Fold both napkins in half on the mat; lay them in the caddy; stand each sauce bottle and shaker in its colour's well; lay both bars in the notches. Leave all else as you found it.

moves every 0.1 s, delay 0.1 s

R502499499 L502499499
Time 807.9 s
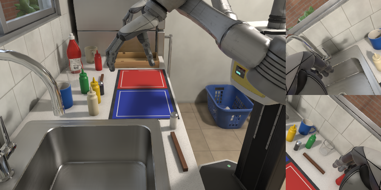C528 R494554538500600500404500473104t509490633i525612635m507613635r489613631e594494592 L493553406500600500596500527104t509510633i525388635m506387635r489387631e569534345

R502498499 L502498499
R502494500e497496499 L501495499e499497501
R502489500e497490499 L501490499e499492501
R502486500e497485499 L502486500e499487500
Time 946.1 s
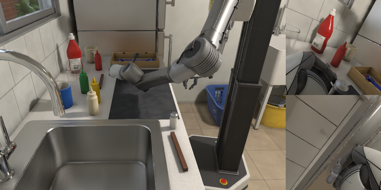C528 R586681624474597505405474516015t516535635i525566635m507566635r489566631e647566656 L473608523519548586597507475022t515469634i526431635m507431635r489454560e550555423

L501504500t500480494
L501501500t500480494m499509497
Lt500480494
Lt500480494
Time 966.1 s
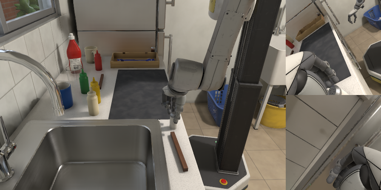C528 R586681624474597505405474516015t516535635i525566635m507566635r489566631e647566655 L529605414500600500517500401042t514478634i526421636m507420636r489457571e564476396

Lt501497500i500502500m500503500
Lt501494500i500505500m500506500
Lt501494500i500506500m500506500
Lt501495500i500506500m500506499
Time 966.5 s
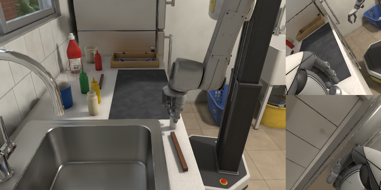C528 R586681624474597505405474516015t516535635i525566635m507566635r489566631e647566655 L529604414500600500517500401034t515474634i526424636m507425636r489457571e564476396

Lt501495500i500506500m500506499
Lt501495500i500506500m500506500
Lt501496500i500506500m500505500
Lt500496499i500502499m500501499
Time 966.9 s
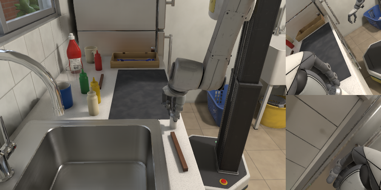C528 R586681624474597505405474516015t516535635i525566635m507566635r489566631e647566655 L529604414500600500517500401023t515470635i526431636m507431636r489457571e564476396

Lt501488496i499505498m500504497r500499498
Lt502479493i498508497m499508496r500500497
Lt502478493i498510497m499510496r500500497
Lt502480493i498511496r500500497
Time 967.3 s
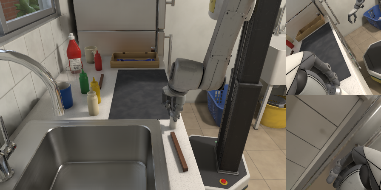C528 R586681624474597505405474516015t516535635i525566635m507566635r489566631e647566655 L529604414500600500517500401020t516467634i526431635m506431635r489456569e564476396

Lt502480494r500500497
Lt501480494r500500497
Lt501480494i499511497r500499497
Lt501480493r500499497
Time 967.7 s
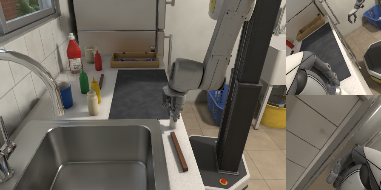C528 R586681624474597505405474516015t516535635i525566635m507566635r489566631e647566655 L529604414500600500517500401020t516468634i525431635m506431635r489456565e564476396

Lt501480493r500499497
L501498502t501480494
L501498503t501480494r500499498
Lt501480494
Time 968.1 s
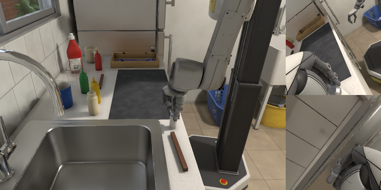C528 R586681624474597505405474516015t516535635i525566635m507566635r489566631e647566655 L529604414500600500517500401020t516467634i526431635m506431635r489455561e564476396

Lt501480494r500498499
Lt501480494
Lt501480494
L501493501t501480494
L501482501t501480494
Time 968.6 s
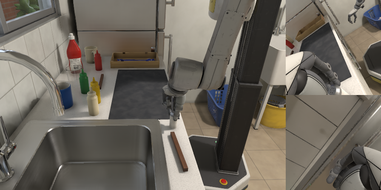C528 R586681624474597505405474516015t516535635i525566635m507566635r489566631e647566655 L529604414500600500517500401020t516467634i526431635m506431635r489453560e564476396

L498474507t501480493
L492471520500499500500t501480493
L486475532t501480493
L481485542501498500500t501481494
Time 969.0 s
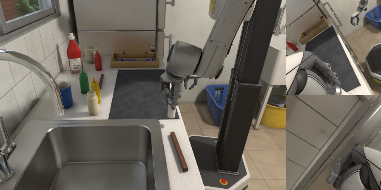C528 R586681624474596505405474516015t516535635i525566635m507566635r489566631e647566655 L527593420500600500518500402020t516467634i526431635m506431635r489453560e569469396

L478494547501498500500t501481494
L477496549500498500500t500481494
L477496549500498500500t500481494
L478495548501498500500t500481494
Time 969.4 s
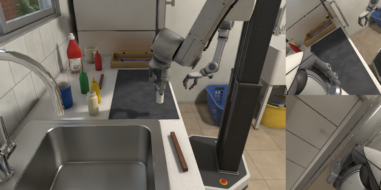C528 R586681624474597505405474516015t516535635i525566635m507566635r489566631e647566655 L517591440500600499521499402020t516467634i526431635m506431635r489453560e566470396

L479495548501498501500t500481494
L480495549t500481494e471509508
L480495550501498500500t500481494
L482495550500497500500t500481494
